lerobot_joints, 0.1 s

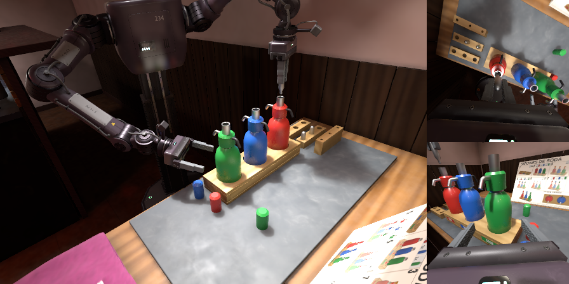R joints 69 37 -122 88 34 -3 -106, 580 -1 122, 63 75 -21, 77 -64 0, 104. L joints 130 34 -136 79 -75 35 -20, 565 299 317, 1 0 -100, 55 -84 0, 16. Torso joints 783. Base. Camera 1194 -212 585, -79 31 -53, 42 91 -8
{"right_j1.pos": 68.7, "right_j2.pos": 36.9, "right_j3.pos": -122.0, "right_j4.pos": 88.2, "right_j5.pos": 34.2, "right_j6.pos": -3.0, "right_j7.pos": -105.7, "right_grip.pos": 94, "left_j1.pos": 129.7, "left_j2.pos": 34.4, "left_j3.pos": -136.1, "left_j4.pos": 79.5, "left_j5.pos": -75.0, "left_j6.pos": 34.8, "left_j7.pos": -20.2, "left_grip.pos": 15, "t1.pos": 783.4, "forward.pos": 0.0, "left.pos": 0.0, "turn_left.pos": 0.0}

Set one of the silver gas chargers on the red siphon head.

{"right_j1.pos": 68.6, "right_j2.pos": 36.9, "right_j3.pos": -122.0, "right_j4.pos": 88.1, "right_j5.pos": 34.2, "right_j6.pos": -3.0, "right_j7.pos": -105.6, "right_grip.pos": 94, "left_j1.pos": 128.8, "left_j2.pos": 34.7, "left_j3.pos": -135.9, "left_j4.pos": 79.9, "left_j5.pos": -74.3, "left_j6.pos": 34.0, "left_j7.pos": -19.6, "left_grip.pos": 9, "t1.pos": 783.4, "forward.pos": 0.0, "left.pos": -0.1, "turn_left.pos": 0.0}
